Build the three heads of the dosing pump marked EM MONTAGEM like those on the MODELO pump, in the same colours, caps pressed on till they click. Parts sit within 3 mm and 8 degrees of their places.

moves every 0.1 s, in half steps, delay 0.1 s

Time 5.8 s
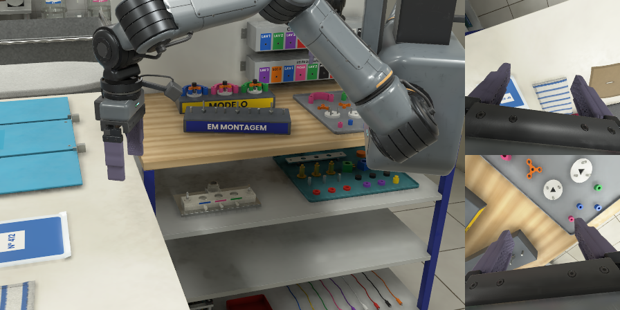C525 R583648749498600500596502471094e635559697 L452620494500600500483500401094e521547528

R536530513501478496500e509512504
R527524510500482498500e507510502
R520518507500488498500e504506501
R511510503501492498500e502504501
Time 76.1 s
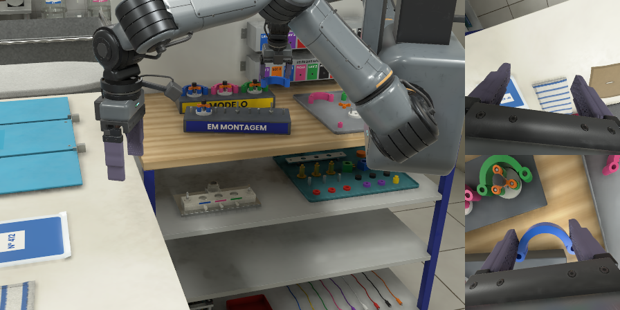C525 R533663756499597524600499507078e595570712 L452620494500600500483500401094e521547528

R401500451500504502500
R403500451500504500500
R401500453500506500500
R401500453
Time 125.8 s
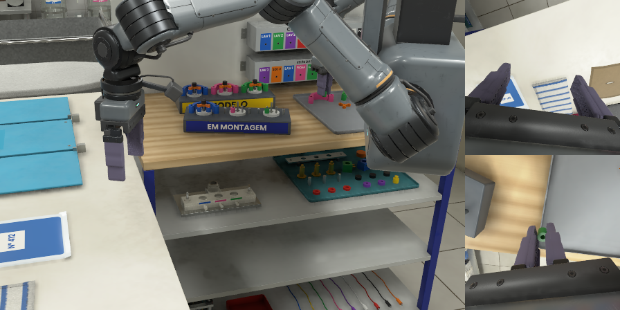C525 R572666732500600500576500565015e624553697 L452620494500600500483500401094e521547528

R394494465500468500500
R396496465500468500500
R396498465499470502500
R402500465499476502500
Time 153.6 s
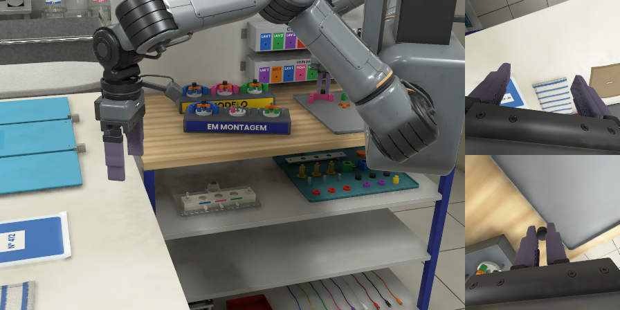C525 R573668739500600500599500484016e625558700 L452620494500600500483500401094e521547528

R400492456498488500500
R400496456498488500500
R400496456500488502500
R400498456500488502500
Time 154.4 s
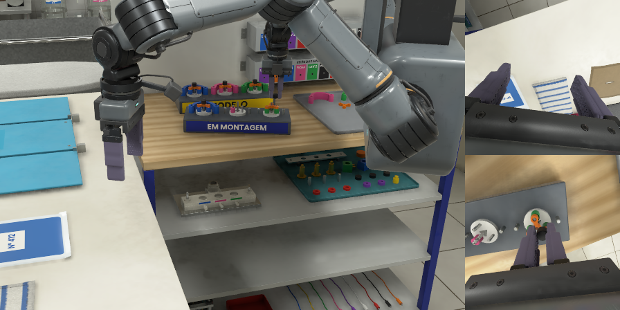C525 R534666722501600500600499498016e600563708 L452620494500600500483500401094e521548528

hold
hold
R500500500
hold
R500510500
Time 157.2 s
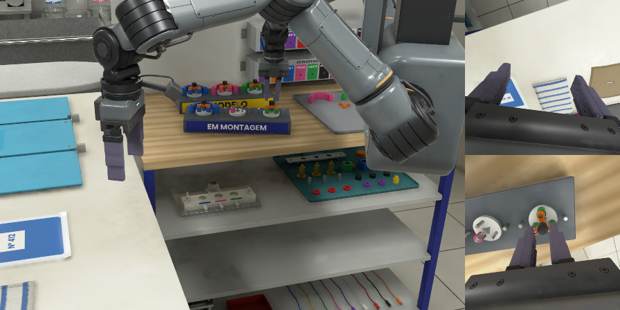C525 R534668722500600500600500498010e600564709 L452620494500600500483500401094e521547528

hold
hold
R500506500
R500512500
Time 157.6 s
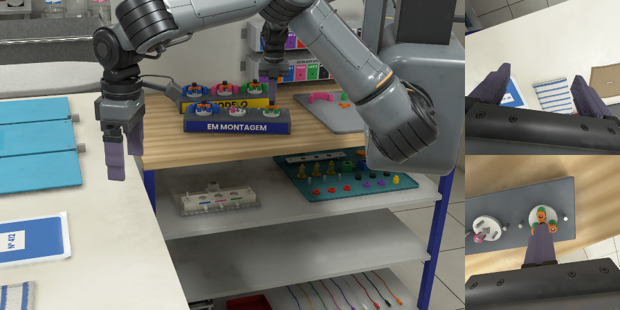C525 R534668722500600500600500498000e600564709 L452620494500600500483500401094e521547528

hold
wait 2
R500510500
R500516500
R500520500
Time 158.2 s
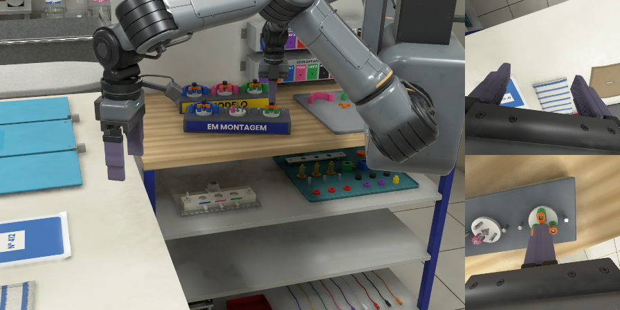C525 R534669722500600500600500498000e600565710 L452620494500600500483500401094e521547528

R500522500
R500522500
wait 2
R500510500
R500496500
R502478501
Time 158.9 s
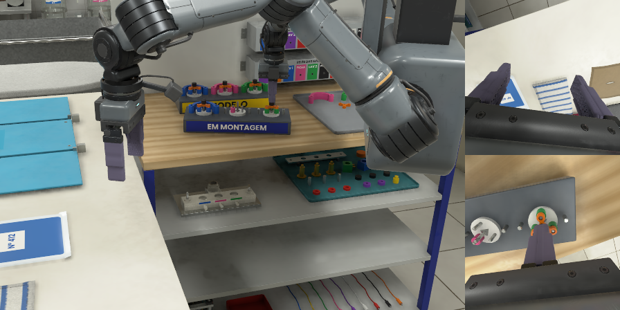C525 R534669722500600499600500498000e600565710 L452620494500600500483500401094e521548528

R508464508
R536476534502496500500
R563496560500492500540e541490491
R578508571500492500540
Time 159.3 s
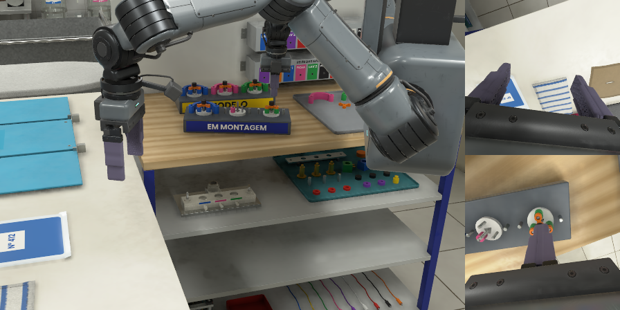C525 R539665727500600500600500501000e606562708 L452620494500600500483500401094e521548528

R581510574500492500540
R579512575500490500540
R580514577502490500540
R579518575502492500540
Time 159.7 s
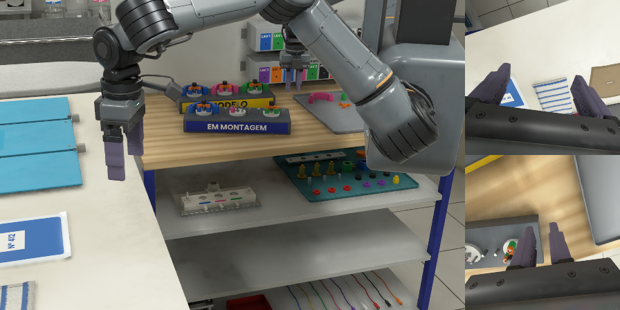C525 R557667743500600500600500508038e614562706 L452620494500600500483500401094e521548528

R579518573500492500540
R579518573500490500533
R579520573502490500500
R579520573502492500500
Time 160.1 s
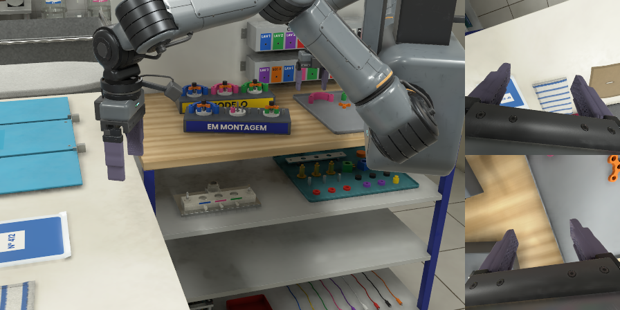C525 R574671760500600500599500515092e616564707 L452620494500600500483500401094e521548528

R579520573500492500500
R579518575500492500500
R579520575502492500500
R579520573502492500500
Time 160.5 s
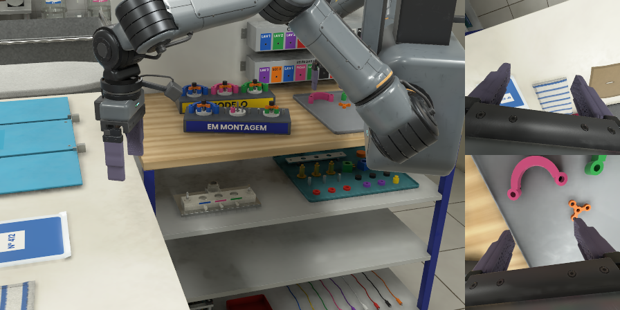C525 R590675774500600499598501520092e616568710 L452620494500600500483500401094e521548528

R579520573500490500500
R579520573500492500500
R574518570502494500500
R557514553502496500500
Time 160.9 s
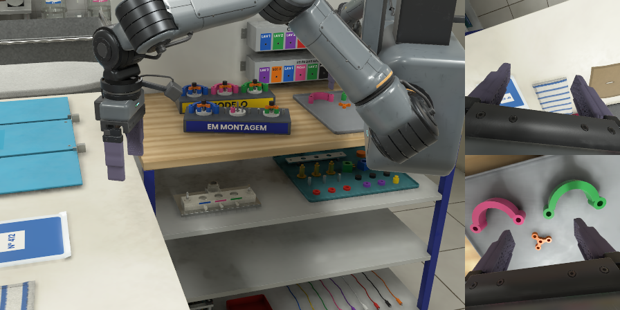C525 R609680792499600499596501527092e613583717 L452620494500600500483500401094e521548528

R538510536502498500500
R519506518
hold
hold
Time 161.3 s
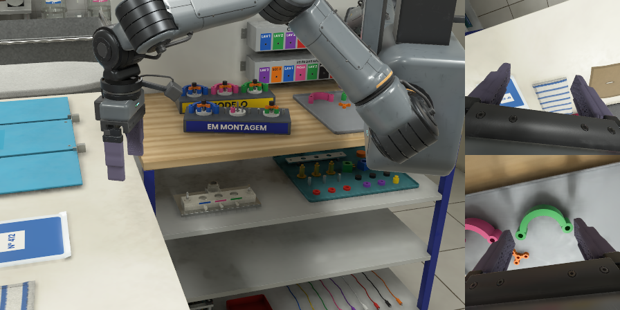C525 R617681798500600500596500529092e612589718 L452620494500600500483500401094e521548528

hold
R495508512
R491518523
R494528516
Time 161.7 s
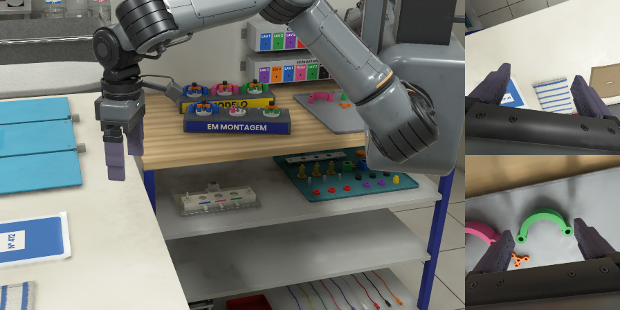C525 R616683801500600500596500529092e610594719 L452620494500600500483500401094e521548528

R497532505
R500532500
R500526500
R498516500
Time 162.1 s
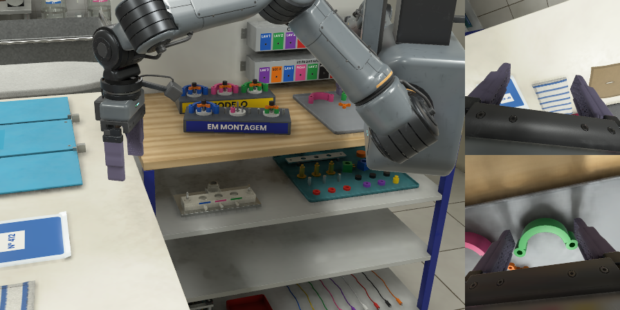C525 R615690801500600500596500529092e609599720 L452620494500600500483500401094e521548528

hold
hold
R500500500500500500481
hold
R500500500
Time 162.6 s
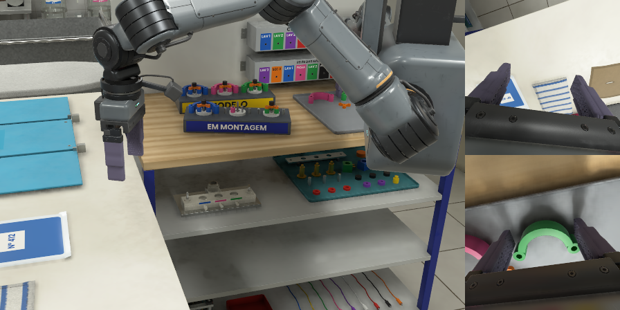C525 R615691801500600500596500529092e609600720 L452620494500600500483500401094e521548528

hold
hold
hold
hold
R500500500500500500493
R500500500500500500504
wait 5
R502480500
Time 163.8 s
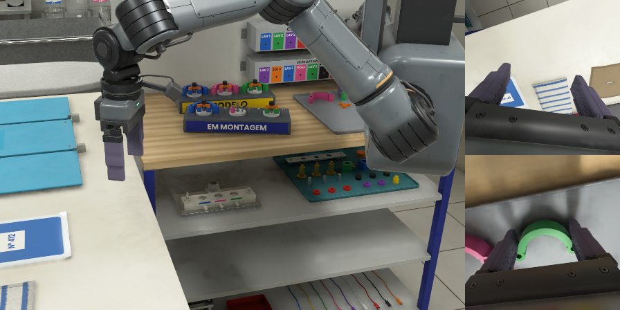C525 R615691801500600500596500529078e609600720 L452620494500600500483500401094e521548528

R498458499
R480436487
R463430468500504498500
R443446447500506498500
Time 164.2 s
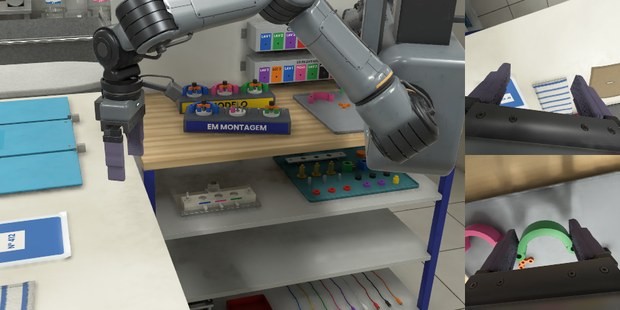C525 R611678798500600501596500527078e610586718 L452620494500600500483500401094e521548528

R426472430498508500500
R418482422498510500500
R417482424498510500500
R417482426498510500500
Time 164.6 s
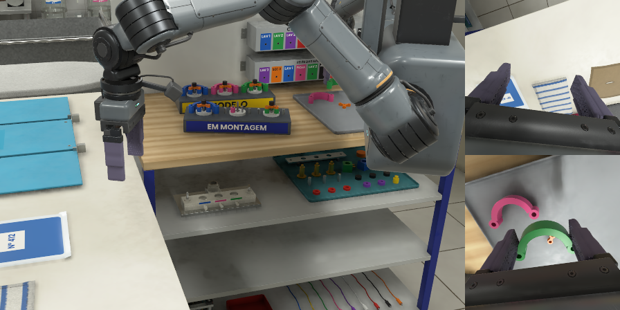C525 R594673782500600500598500521078e613571712 L452620494500600500483500401094e521548528

R417484426500510500500
R417484424500510500500
R417484424498508500500
R417482426498508500500
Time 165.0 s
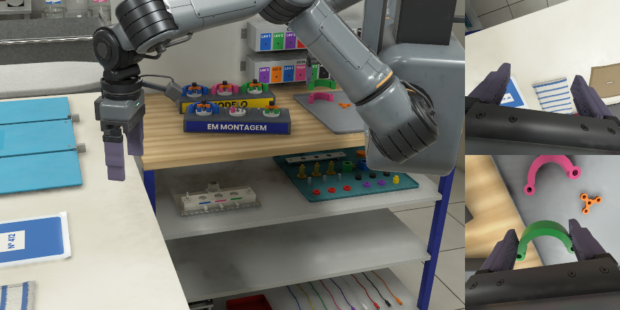C525 R576669766500600500599500514078e614564708 L452620494500600500483500401094e521548528

R417482426498510500500
R419484426498510500500
R419486424500510500500
R417490424500510500500
